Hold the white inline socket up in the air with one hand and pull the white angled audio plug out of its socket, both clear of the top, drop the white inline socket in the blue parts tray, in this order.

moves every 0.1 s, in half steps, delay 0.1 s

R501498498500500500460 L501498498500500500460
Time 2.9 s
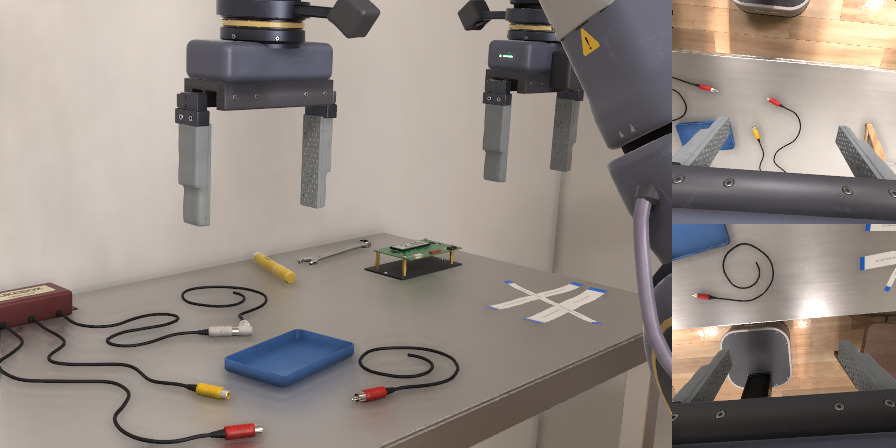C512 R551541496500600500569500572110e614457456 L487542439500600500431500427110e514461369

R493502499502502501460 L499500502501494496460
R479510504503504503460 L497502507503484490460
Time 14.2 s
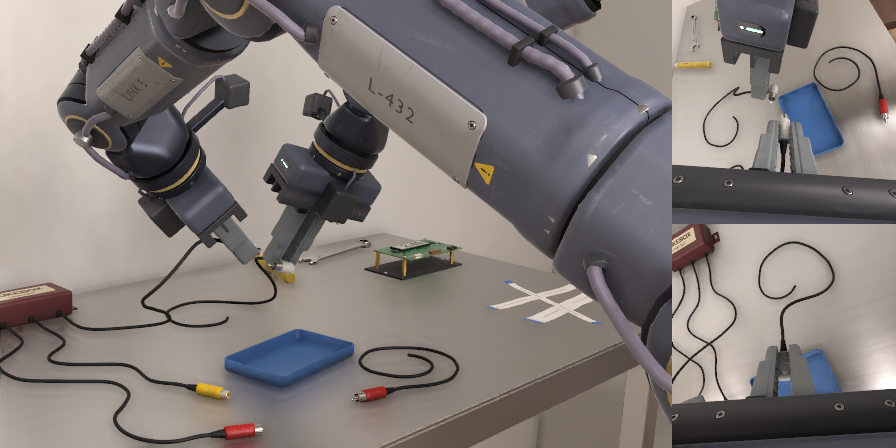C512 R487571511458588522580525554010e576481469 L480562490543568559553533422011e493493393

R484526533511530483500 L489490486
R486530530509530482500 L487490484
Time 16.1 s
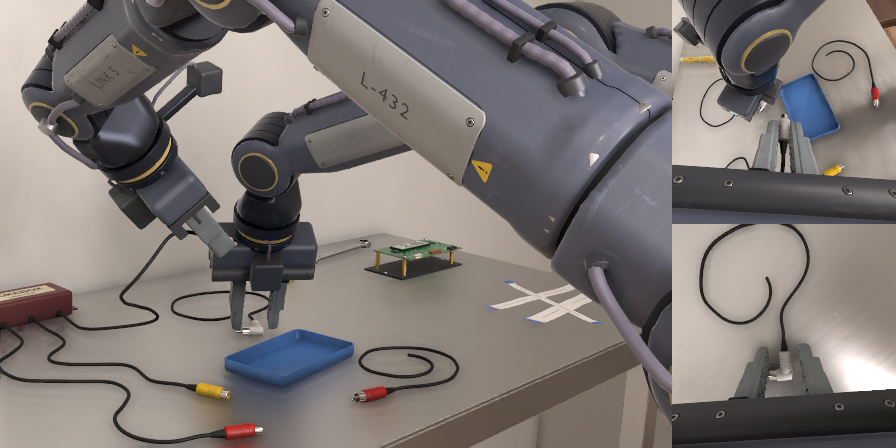C512 R482592522491590542598500522030e550511459 L475560485543568559553533422011e492492389

R523440503 L517504508495494496500
R535434511 L532512518489488494500
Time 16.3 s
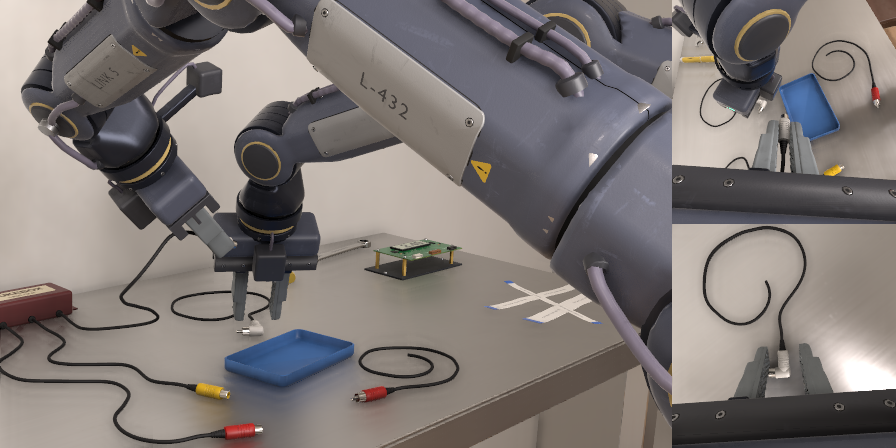C512 R483588522491590543598500522030e552507459 L475560485544568559553533422011e492492389

R550434527 L546524529485484490500
R561440539500500500540 L554536536482480488500
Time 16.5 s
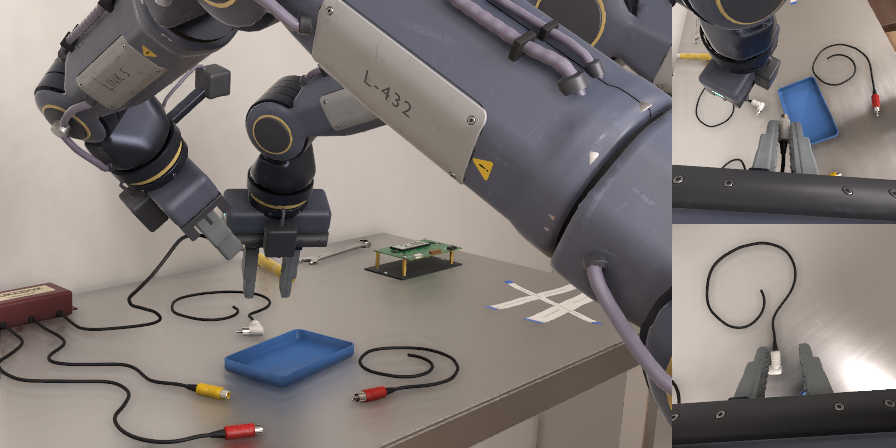C512 R486581523491590543598500522030e554500459 L478561487543569558557529423011e493492391

R566448549500500500540 L555546534477476487500
R569454551500500500540 L552552532477476487500
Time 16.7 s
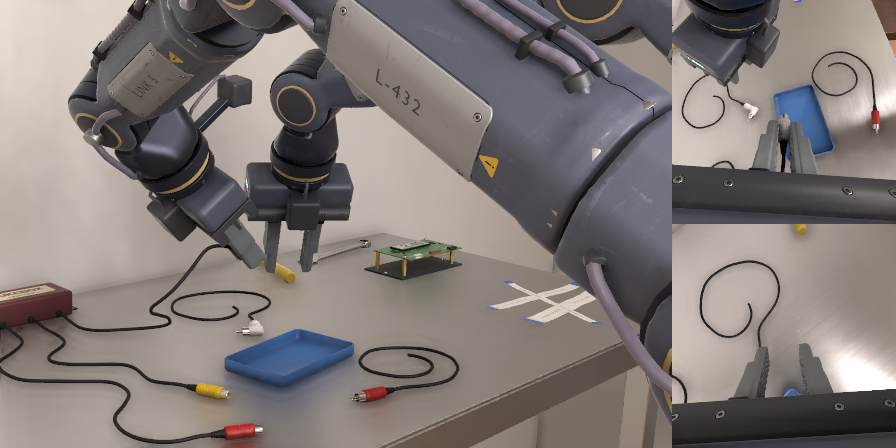C512 R492574528490590543598500522030e559494461 L484565491542571556564521426011e496493395

R571462555500502500540 L541556526479476488500
R571466558500500500540 L533560519482480488500
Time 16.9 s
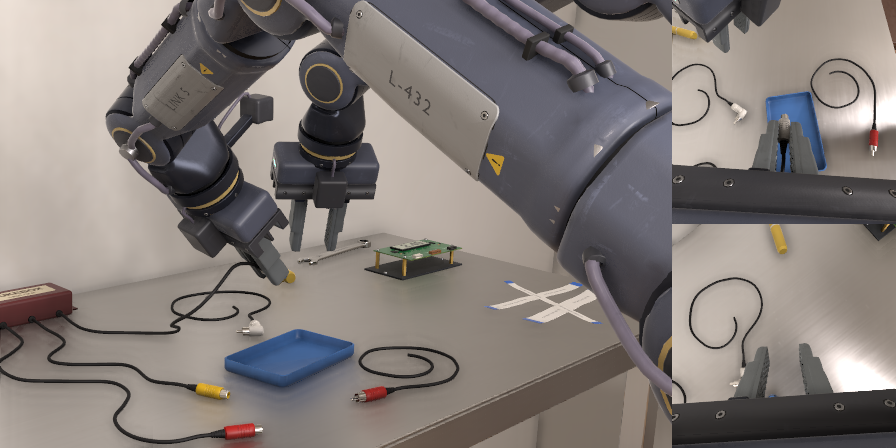C512 R497571532490590543598500522030e564489463 L488569493541573554570513429011e499494400

R568472555500500500540 L523562513488486493500
R562474550500500500540 L517562508
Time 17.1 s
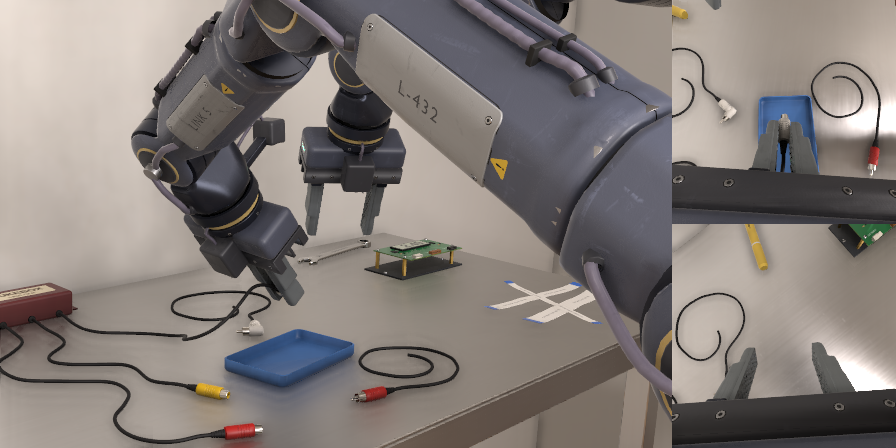C512 R507566539490590543598500522063e569486466 L493577497540576551577503436011e501497404

R550482540500500500532 L507548503
R539486531 L503536500500500500500
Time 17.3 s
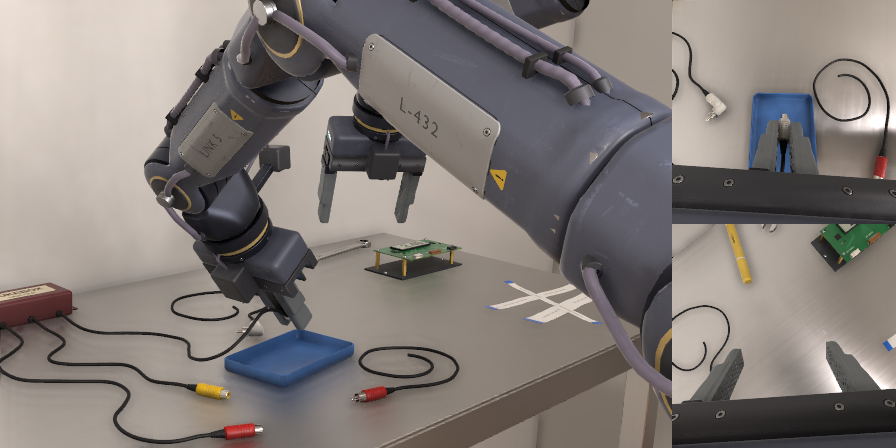C512 R513564545490590542598501522092e573484469 L494584498540577551578500438011e501501406

R521492515 L501518498
hold
